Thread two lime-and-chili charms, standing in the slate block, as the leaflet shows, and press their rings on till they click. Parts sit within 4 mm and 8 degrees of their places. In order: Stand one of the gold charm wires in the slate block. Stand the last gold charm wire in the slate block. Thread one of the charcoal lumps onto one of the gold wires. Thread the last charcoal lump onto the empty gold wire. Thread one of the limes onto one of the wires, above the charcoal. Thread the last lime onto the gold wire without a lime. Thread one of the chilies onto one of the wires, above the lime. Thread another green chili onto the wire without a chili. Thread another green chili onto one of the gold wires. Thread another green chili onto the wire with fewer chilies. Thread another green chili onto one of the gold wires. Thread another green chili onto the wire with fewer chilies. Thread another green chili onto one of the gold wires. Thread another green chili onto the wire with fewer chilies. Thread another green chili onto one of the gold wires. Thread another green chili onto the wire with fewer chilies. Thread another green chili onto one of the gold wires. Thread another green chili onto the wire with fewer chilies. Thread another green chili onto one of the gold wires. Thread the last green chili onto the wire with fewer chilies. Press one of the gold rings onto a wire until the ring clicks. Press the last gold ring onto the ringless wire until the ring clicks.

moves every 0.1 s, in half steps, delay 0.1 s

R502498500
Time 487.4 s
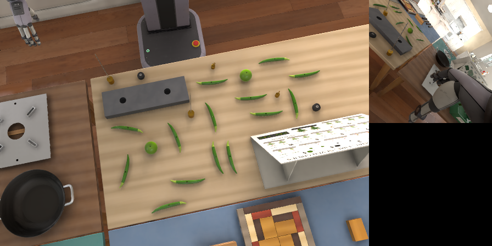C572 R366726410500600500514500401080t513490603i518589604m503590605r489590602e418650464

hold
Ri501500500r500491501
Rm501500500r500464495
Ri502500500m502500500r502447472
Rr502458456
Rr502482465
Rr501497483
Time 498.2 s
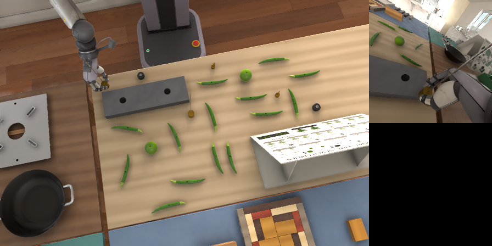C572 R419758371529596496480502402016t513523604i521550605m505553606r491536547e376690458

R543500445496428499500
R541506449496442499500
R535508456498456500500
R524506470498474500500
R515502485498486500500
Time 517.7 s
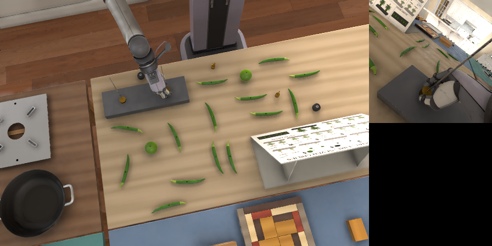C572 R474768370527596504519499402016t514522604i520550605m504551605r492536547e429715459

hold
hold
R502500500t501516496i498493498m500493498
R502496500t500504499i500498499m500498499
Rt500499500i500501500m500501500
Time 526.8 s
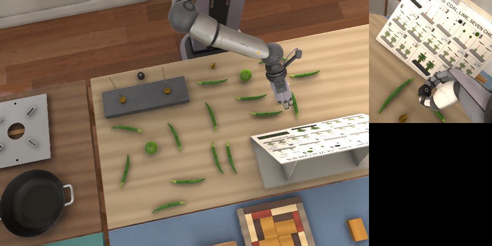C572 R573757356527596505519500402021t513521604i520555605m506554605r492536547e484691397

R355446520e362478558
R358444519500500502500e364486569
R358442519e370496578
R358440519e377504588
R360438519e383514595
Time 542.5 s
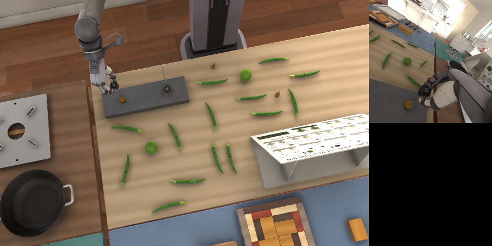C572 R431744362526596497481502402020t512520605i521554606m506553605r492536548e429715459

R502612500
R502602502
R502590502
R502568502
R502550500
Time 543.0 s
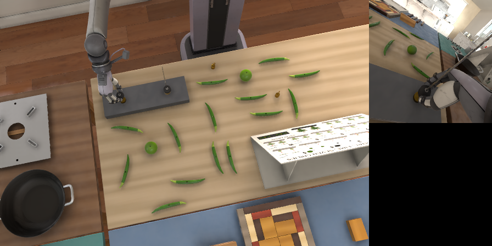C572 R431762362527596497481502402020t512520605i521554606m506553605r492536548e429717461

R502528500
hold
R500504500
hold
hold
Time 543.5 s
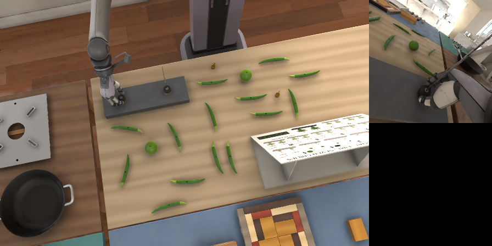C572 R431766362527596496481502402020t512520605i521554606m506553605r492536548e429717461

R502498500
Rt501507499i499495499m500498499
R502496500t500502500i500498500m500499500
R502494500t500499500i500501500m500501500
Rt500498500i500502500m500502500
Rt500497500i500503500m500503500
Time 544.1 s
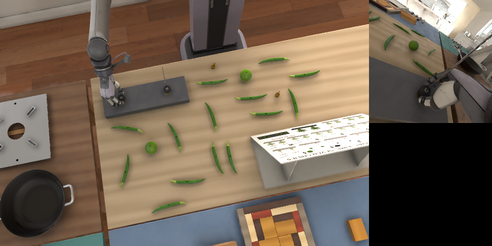C572 R431765362527596496481502402023t512519605i521555606m506554606r492536548e429717461

Rt500496500i500504500m500504500
Rt500493500i499510499m500510500r500499503
Rt500497500r500498505
Ri499505499r500498505
Rr500499504
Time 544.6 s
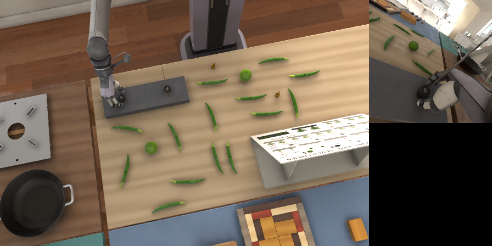C572 R431765362527596496481502402039t512513605i520565605m506564606r492534553e429717461

R498494502t501497500i500503500m500504500
R483480505t500488500i500512500m500512500
R466456506t500483500i500517500m500517500r500500501
R458422506
R458392504
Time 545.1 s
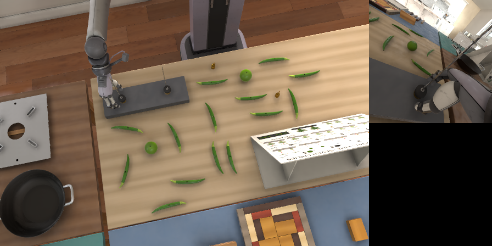C572 R428761363526596496481502402066t512500605i520579606m506579606r492534555e429717461

R469368502
R484354499500498500500
R497348495500496500500
R505346493500492500500
R516346493500488500500
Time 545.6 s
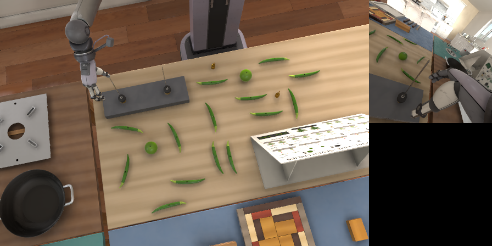C572 R423735363527596496482501402074t512496605i520582605m506583606r492534555e429713456

R526348493500482500500
R540350494500478498500
R556360495500474498500
R578378497500474500500
R600408501500472500500
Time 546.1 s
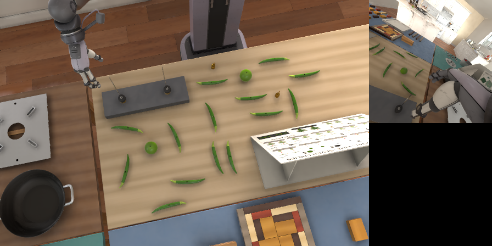C572 R429706361528596500495501400074t512496605i520582605m506583606r492534555e431703445

R621446506500470500500
R635486510500468498500
R642522514500468498500
R642546516500468498500
R639562519498466498500
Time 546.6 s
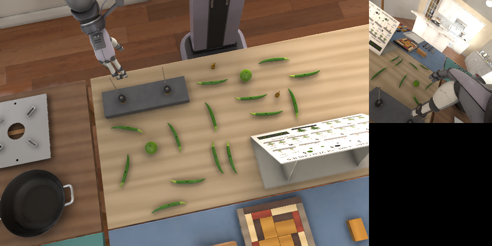C572 R453700363527596505516501401074t512496605i520582605m506583606r492534555e432702443

R637572521498466498500
R635580521501468496500
R632584522501468496500
R632586524501470496500
R630586524500472498500
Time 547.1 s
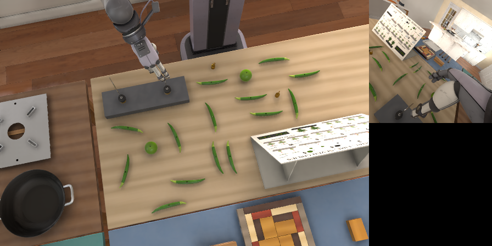C572 R479714367526596511537501407074t512496605i520582605m506583606r492534555e431705444

R629586526500476498500
R629584528500478498500
R629584530500484498500
R631582530498488498500
R630580532
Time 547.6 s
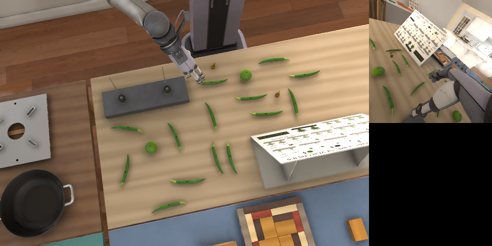C572 R504731372525596515550501414074t512496605i520582605m506583606r492534555e433704439

R630580534e529492438
R628580534
R628582536500500498500
R622584534
R612584532
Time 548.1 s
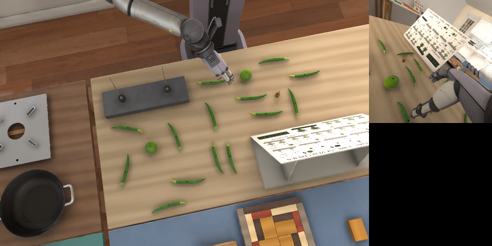C572 R529747378525596515552500415074t512496605i520582605m506583606r492534555e441701424

R589578526
R563564521
R536540513
R517520507
hold
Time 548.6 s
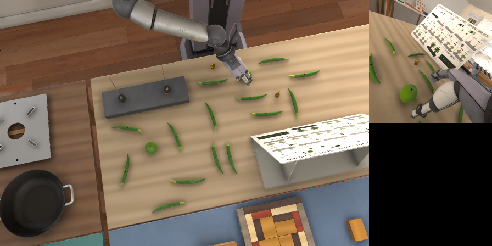C572 R544760382525595516552500415074t512496605i520582605m506583606r492534555e449703415

hold
R502500500
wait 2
R511506504t500503500i500495500m500496500
R520514510
R528528514500500502500t500503500i500495500m500496500
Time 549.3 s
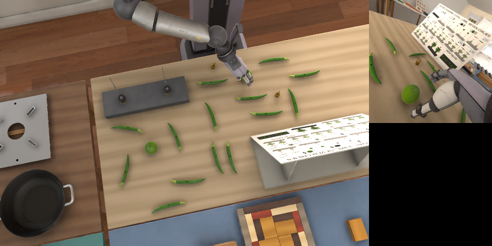C572 R544761383526595516552500415069t512498605i520579605m506581606r492534555e450703413

R528538514t500503500i500495500m500496500
R524546511i500495500m500496500
R516548509t500502500i500495500m500496500
R511542506t500502500i500495500m500495500
R505532505i500495500m500495500
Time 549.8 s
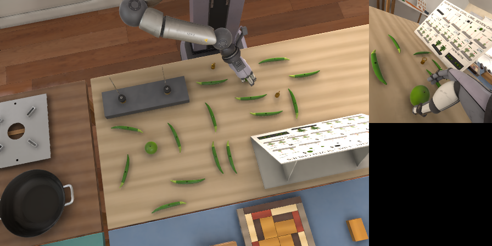C572 R549769385525596515552500415059t512502605i520572605m506574606r492534555e454707409

Rt500502500i500495500m500495500
Rt500502499i500495500m500495499
R502502500i500495500m500495499
Rt500503500i500495500m500495500
Rt500505500i500495500m500495500
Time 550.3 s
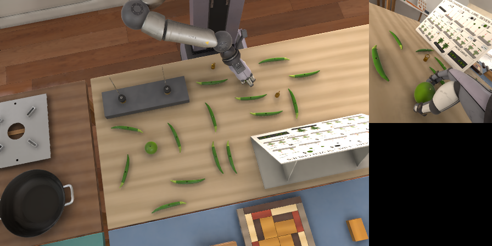C572 R549772385525596515552500415048t513505604i520564605m506566605r492534555e455708409

Rt500506500i500495500m500495500
Ri500495500m500495500
Rt500499500i500499500m500495500
Rt500503500i500498499m500499500
Rt501510500i500496499m500499499r500500499
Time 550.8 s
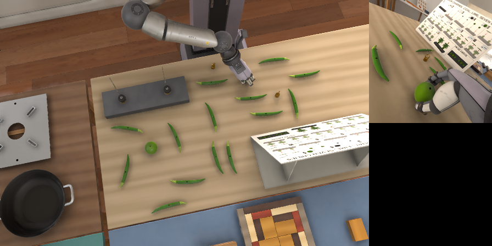C572 R549772385525596515552500415041t512507604i520560605m506560605r492534555e455708409

Rt501515499i499494499m500497499r500500497
Rt501513499
R500496500t501513498i499492498m500494498r500500498
R492480498i499491498r500500498
R478460496500502500500r500500498
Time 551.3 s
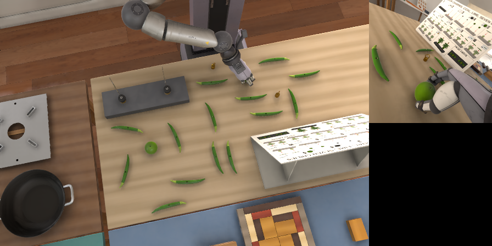C572 R549772385525596515552500415037t513510604i520560605m506561605r492534552e454708409

R451436490500504500500t501513499r500500498e452478546
R423422487500506500500t501514499r500500498
R400414482500510500500m499494499r500500498
R389410482498512500500r500501498
R383410483500514500500
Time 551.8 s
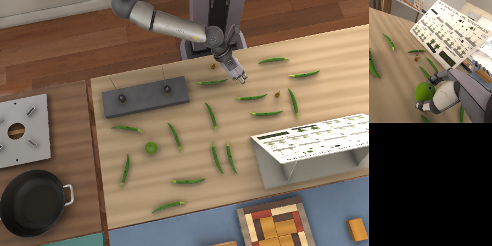C572 R534758382526596514548500412037t513510605i520559605m505560605r492534549e442703423

R383410483500514500500
R385408485500516500500r500501499
R386404488500518500500
R392398491500518500500
R395392495500518500500
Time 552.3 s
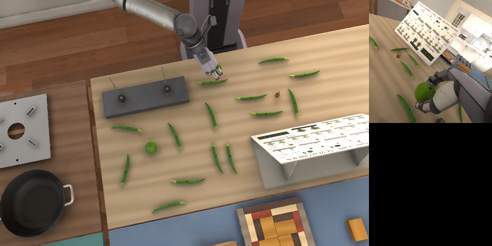C572 R513741378527596511538499408037t513510605i520559605m505560605r492536548e432706442

R395390493502518502500
R394392491502518502500
R387402486502518502500
R380414478500516500500
R375428471500516500500
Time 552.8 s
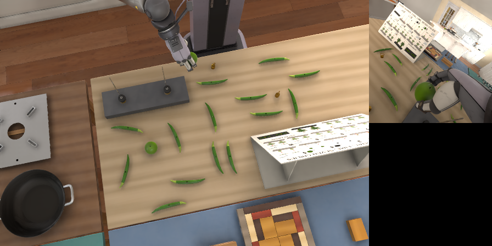C572 R489720376528596507526500403037t513510605i520559605m505560605r492536547e430709450

R376442467500514500500
R392458468
R413470475500506502500
R444484483
R471492490500502502500
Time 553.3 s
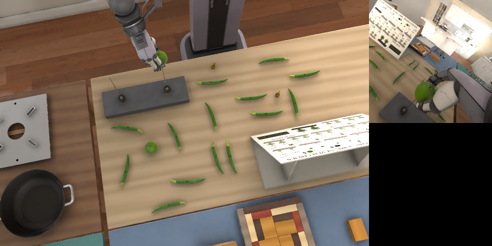C572 R470712370529596505520500402037t513510605i520559605m505560605r492536547e430709450

R491496496
Rt500514498r500501499
hold
hold
hold
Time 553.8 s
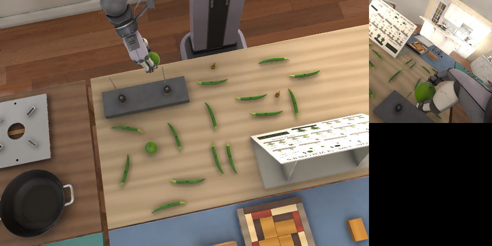C572 R467711370529596505519500402037t512510604i520559605m505560605r492537547e430709450

hold
hold
R512502500
R524506501
R533510500500500502500
R535512501
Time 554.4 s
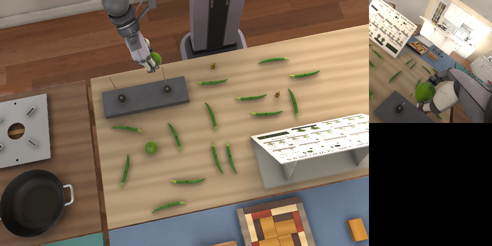C572 R470712369528596505519499402037t512510604i520559605m505560605r492537547e430708450

R530512502
R524512501
R516514501
R508516500
R504516501
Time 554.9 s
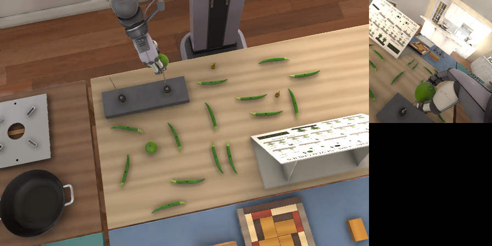C572 R474715370528596505519500402037t512510604i520559605m505560605r492537547e430709450

R502516500
R502522500
R502534500
R502554500
R502574500
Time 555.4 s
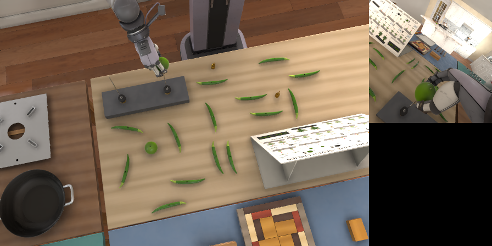C572 R474722369528596505519500402037t512510604i520559605m505560605r492537547e429711452

R502596500
R502610500
R502620502
R502620502
R502614502
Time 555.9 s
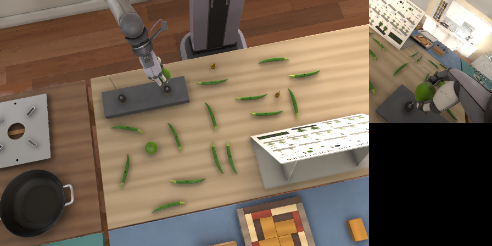C572 R474742369528596505519500402037t512510604i520559605m505560605r492537547e429715458

R502600502
R502580502
R502558502
R502534500
hold
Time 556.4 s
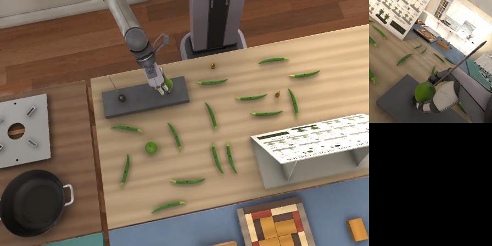C572 R474757370528596505519500402037t512510604i520559605m505560605r492537547e429716460

hold
R502500500
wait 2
R502496500t501507500i499496500m500497499
Rt500501500i500499500m500499500
R502494500t500499500i500501500m500501500
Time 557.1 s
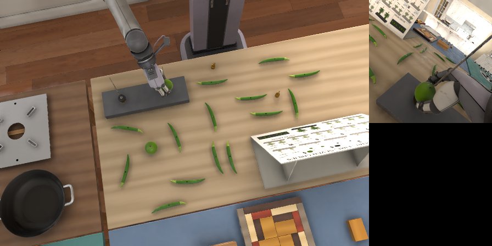C572 R474758370528596505519500402038t512509604i520559606m505560605r492537547e429716459

Rt500498500i500503500m500503500
Rt500497500i500504500m500504500
Rt500493500i500511500m500511500r500499502
Rt501494500i500512500m500511500r500499504
Rt501499500r500499504
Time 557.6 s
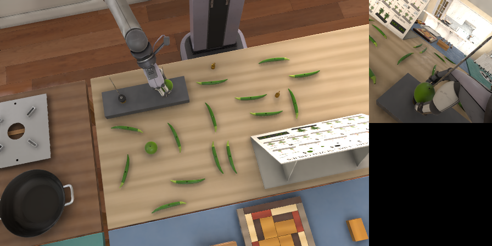C572 R474757370528596505519500402056t512502605i520570606m505571606r492536548e429716459

R500498500t501500500i500506500m500506500r500499505
R484492497t500494500i500510500m500510500r500499504
R465482491r500499504
R445466479t500495500
R432454464
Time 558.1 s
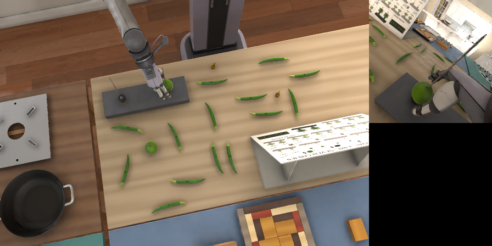C572 R470755368528596505519500402074t512496605i520583606m505582606r492534555e429716460

R435444438500506502500
R445440416500514502500
R464444395500532500500
R476454383500550500500
R483478378498564500500
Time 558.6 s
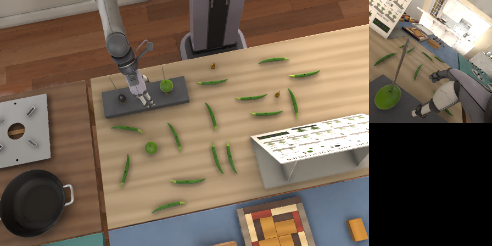C572 R459745352528596502506500400074t512496605i520583606m505583606r492534555e430710448

R485504381498572500500
R482534384498574500500e537468407
R481554388498572500500e543482409
R482564395498556500500e552488404
R487566404498540500500e554498411
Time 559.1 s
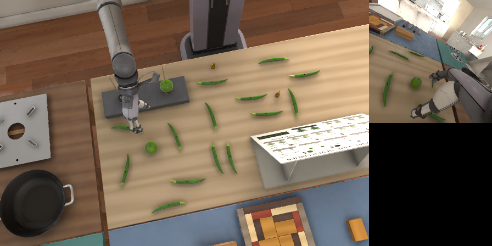C572 R456749331527596490464501407074t512496605i520583606m505583606r492534555e437703429

R492564429e547506428
R495558454498512502500e534512450
R498542477e519512475
R500522492e508508489
Re502502498
